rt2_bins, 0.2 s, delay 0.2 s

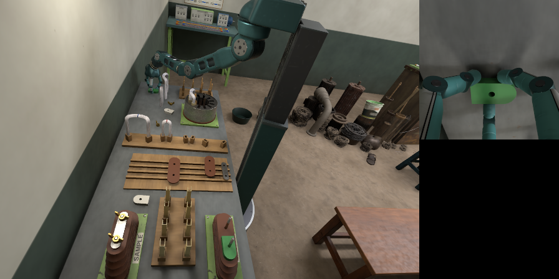R 628 -267 16, 0 0 -100, -97 25 0, 39, tips 0 -22 153, 19 11 152, -35 20 152. Base. Camera 38 892 699, 10 -76 -64, -95 -25 16

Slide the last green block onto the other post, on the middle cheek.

0 125 141 151 112 138 133 213 128 128 128 128 127 128 128 128 128 128 128 128
